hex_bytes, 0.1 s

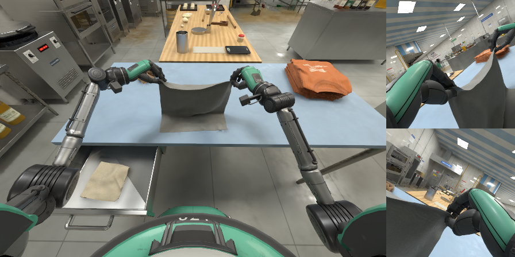R 174 318 494, -30 69 67, -12 -72 69, 0, tips 16 44 122, 21 57 125, 4 55 124, -13 53 122, -28 55 109. L -130 311 495, 63 72 30, -52 67 -53, 0, tips 14 -41 125, 20 -52 126, 3 -49 127, -13 -47 122, -27 -49 109. Base. Head 0 48. Camera 1334, 0 80 61, 100 0 0

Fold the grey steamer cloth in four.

7E6805852800800800FFF8008008008008008008008008008008008008008008007C4801838800800800FFF800800800800800800800800800800800800800800800800800800800800
